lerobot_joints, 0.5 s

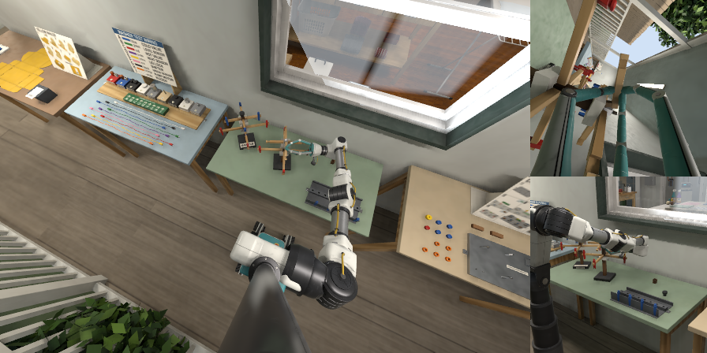R joints 62 5 -47 25 137 -98 -101, 598 118 276, -36 93 9, 2 -9 100, 7, tips 0 -14 197, 8 5 200, 2 7 198. Torso joints 423. Base. Camera 35 16 1179, 35 15 -92, 39 -92 0
{"j1.pos": 62.5, "j2.pos": 4.7, "j3.pos": -47.0, "j4.pos": 24.8, "j5.pos": 136.5, "j6.pos": -98.3, "j7.pos": -100.8, "grip.pos": 4, "thumb_x.pos": 0.0, "thumb_y.pos": -13.5, "thumb_z.pos": 197.4, "index_x.pos": 7.9, "index_y.pos": 4.7, "index_z.pos": 199.8, "middle_x.pos": 2.3, "middle_y.pos": 7.3, "middle_z.pos": 197.8, "t1.pos": 422.8, "forward.pos": 0.0, "left.pos": 0.0, "turn_left.pos": 0.0}

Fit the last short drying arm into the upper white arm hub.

{"j1.pos": 64.6, "j2.pos": 1.7, "j3.pos": -46.1, "j4.pos": 17.1, "j5.pos": 134.6, "j6.pos": -100.7, "j7.pos": -104.2, "grip.pos": 36, "thumb_x.pos": 0.0, "thumb_y.pos": 21.1, "thumb_z.pos": 181.5, "index_x.pos": -42.6, "index_y.pos": -19.9, "index_z.pos": 167.1, "middle_x.pos": 39.4, "middle_y.pos": -22.7, "middle_z.pos": 168.7, "t1.pos": 422.8, "forward.pos": 0.0, "left.pos": 0.1, "turn_left.pos": 0.0}
